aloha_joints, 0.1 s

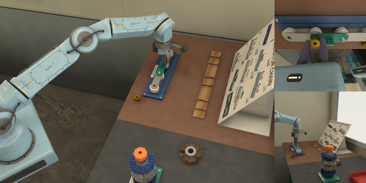R joints -17 76 -46 39 -107 -90 53, 771 61 69, 0 0 -100, -60 -80 0, 26. Torso joints 582. Base. Camera 245 -832 1056, 26 61 -75, 87 -49 -10
[-0.304, 1.329, -0.805, 0.689, -1.869, -1.580, 0.922, 0.37, 0.582, 0.000, 0.000, 0.000]

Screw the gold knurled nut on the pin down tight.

[-0.331, 1.322, -0.833, 0.735, -1.842, -1.563, 1.334, 0.00, 0.581, 0.000, 0.000, 0.000]
